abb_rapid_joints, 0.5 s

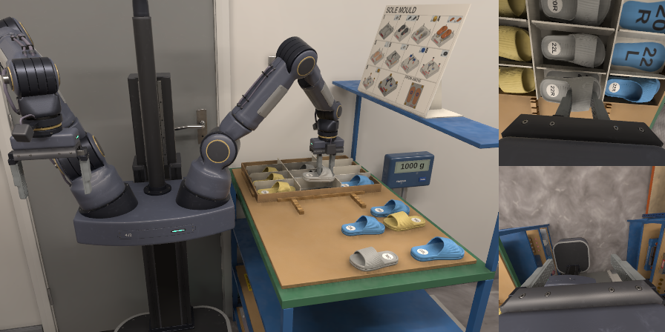R joints -11 12 9 94 -21 82 25, 411 -169 306, 0 0 -100, 0 -100 0, 110. L joints 75 20 -47 100 32 51 46, -75 593 97, 1 0 -100, -1 100 0, 32. Torso joints 527. Base. Camera 1205 80 642, -92 17 -36, 18 98 0
T_ROB_R: MoveAbsJ [-11.5,12.3,9.3,93.8,-20.9,82.0,25.0], vmax, fine, tool0;
T_ROB_R: g_MoveTo 110.0;
T_ROB_L: MoveAbsJ [74.6,20.5,-46.9,100.0,31.6,51.3,46.4], vmax, fine, tool0;
T_ROB_L: g_MoveTo 32.4;
Set_torso [527.1];
Set_base [0.0,0.0,0.0];

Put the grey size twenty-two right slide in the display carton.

T_ROB_L: MoveAbsJ [77.2,24.4,-43.8,102.4,38.1,45.0,43.2], vmax, fine, tool0;
T_ROB_L: g_MoveTo 31.0;
